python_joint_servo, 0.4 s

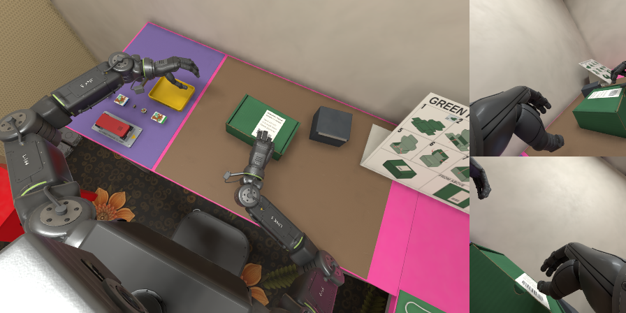R joints 28 29 -68 120 -51 -67 81, 505 -21 908, 82 12 -56, 56 5 83, 14, tips 12 26 104, 20 53 106, 6 53 105, -8 34 56, -18 33 50. L joints 50 68 -57 87 -28 38 115, 567 272 956, 23 -63 -74, -65 47 -60, 48, tips 13 -9 104, 18 -70 106, 3 -70 106, -11 -70 102, -23 -72 92. Torso joints 680. Base. Camera 208 -53 1556, 29 12 -95, 44 -90 2
right.servo_j([0.483, 0.506, -1.187, 2.086, -0.898, -1.164, 1.420])
right.gripper.move(0.014)
right.move_thumb(0.012, 0.026, 0.104)
right.move_index(0.020, 0.053, 0.106)
right.move_middle(0.006, 0.053, 0.105)
right.move_ring(-0.008, 0.034, 0.056)
right.move_little(-0.018, 0.033, 0.050)
left.servo_j([0.869, 1.187, -1.000, 1.521, -0.486, 0.668, 2.014])
left.gripper.move(0.048)
left.move_thumb(0.013, -0.009, 0.104)
left.move_index(0.018, -0.070, 0.106)
left.move_middle(0.003, -0.070, 0.106)
left.move_ring(-0.011, -0.070, 0.102)
left.move_little(-0.023, -0.072, 0.092)
torso.move(0.680)
base.move(0.000, 0.000, 0.000)

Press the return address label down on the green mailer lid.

right.servo_j([0.716, 0.621, -1.139, 2.133, -0.298, -0.995, 1.189])
right.gripper.move(0.016)
right.move_thumb(0.012, 0.025, 0.104)
left.servo_j([0.869, 1.187, -1.000, 1.520, -0.485, 0.669, 2.014])
